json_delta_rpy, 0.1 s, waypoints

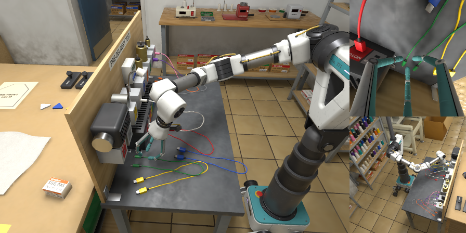R 704 42 36, 38 -4 -92, 10 100 0, 31, tips 0 -22 200, 19 11 200, -19 11 200. Base. Camera 561 629 740, 3 -77 -64, -100 -4 1

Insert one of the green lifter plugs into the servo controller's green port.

{"arm": {"position": {"x": 16.9, "y": -0.5, "z": -22.4}, "rotation": {"roll": 0.1, "pitch": -0.2, "yaw": -0.7}, "thumb": {"thumb_x": 0.0, "thumb_y": -0.1, "thumb_z": 0.0}, "index": {"index_x": 0.3, "index_y": 0.0, "index_z": 0.0}, "middle": {"middle_x": -0.1, "middle_y": 0.2, "middle_z": -0.1}}, "base": {"forward": 0.0, "left": -0.1, "turn_left": 0.0}}
